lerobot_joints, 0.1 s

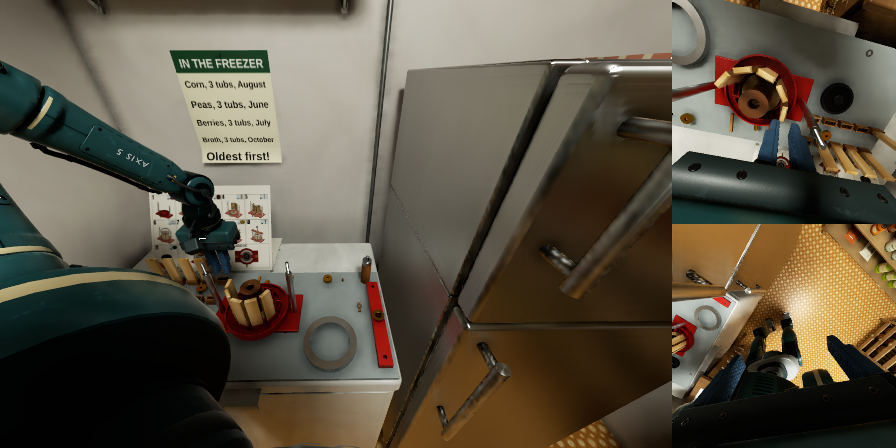R joints 150 45 -98 108 -38 108 -106, 282 -176 516, 0 0 -100, -9 -100 0, 110. L joints -1 134 -41 117 -53 42 28, 275 501 197, 0 0 -100, -57 82 0, 14. Torso joints 489. Base. Head 34 34. Camera 103 50 586, 69 47 -55, 56 -83 0
{"right_j1.pos": 149.8, "right_j2.pos": 44.9, "right_j3.pos": -98.4, "right_j4.pos": 108.0, "right_j5.pos": -37.9, "right_j6.pos": 108.2, "right_j7.pos": -105.8, "right_grip.pos": 100, "left_j1.pos": -0.8, "left_j2.pos": 134.2, "left_j3.pos": -40.7, "left_j4.pos": 117.2, "left_j5.pos": -53.2, "left_j6.pos": 41.8, "left_j7.pos": 28.1, "left_grip.pos": 13, "t1.pos": 488.7, "forward.pos": 0.0, "left.pos": 0.0, "turn_left.pos": 0.0, "pan.pos": 34.1, "tilt.pos": 33.6}

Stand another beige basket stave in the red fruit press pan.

{"right_j1.pos": 149.8, "right_j2.pos": 44.7, "right_j3.pos": -98.3, "right_j4.pos": 107.9, "right_j5.pos": -37.9, "right_j6.pos": 108.1, "right_j7.pos": -105.7, "right_grip.pos": 100, "left_j1.pos": 11.0, "left_j2.pos": 135.4, "left_j3.pos": -43.4, "left_j4.pos": 114.2, "left_j5.pos": -51.7, "left_j6.pos": 53.6, "left_j7.pos": 30.4, "left_grip.pos": 13, "t1.pos": 488.8, "forward.pos": -0.1, "left.pos": 0.0, "turn_left.pos": 0.0, "pan.pos": 34.0, "tilt.pos": 33.6}
